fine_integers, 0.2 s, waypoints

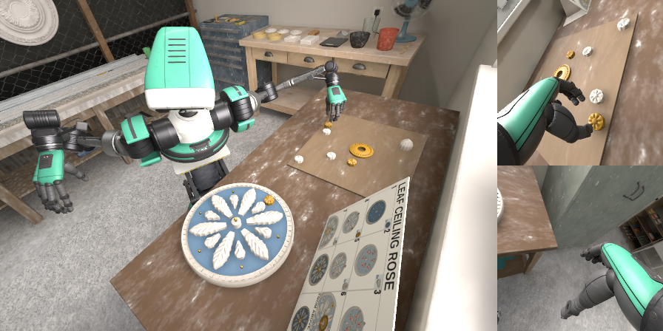R 284 -414 1020, -2 2 -100, 93 -36 -2, 96, tips 15 -12 123, 21 106 124, 4 107 126, -12 107 121, -28 104 102. L 220 635 875, 0 -1 -100, -94 35 0, 45, tips 15 -17 124, 24 -77 126, 7 -77 125, -10 -40 66, -21 -39 60. Base. Camera 930 -107 1486, -68 27 -68, 45 89 -10
28419,-41395,102050,-25695,-17689,55,9600,1505,-1218,12301,2111,10593,12413,394,10672,12552,-1216,10688,12130,-2834,10428,10229,22000,63521,87538,17923,-25761,86,4489,1498,-1667,12442,2371,-7652,12556,668,-7659,12533,-981,-4008,6600,-2125,-3927,5962,0,0,0

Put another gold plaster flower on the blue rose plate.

28465,-41432,102046,-25693,-17686,61,9600,1492,-1200,12307,2113,10562,12425,390,10654,12554,-1211,10675,12133,-2832,10370,10274,21074,64051,85953,17774,-25775,-23,4543,1461,-1620,12441,2367,-7665,12552,620,-7707,12536,-983,-4007,6605,-2105,-3937,5964,8,-4,1
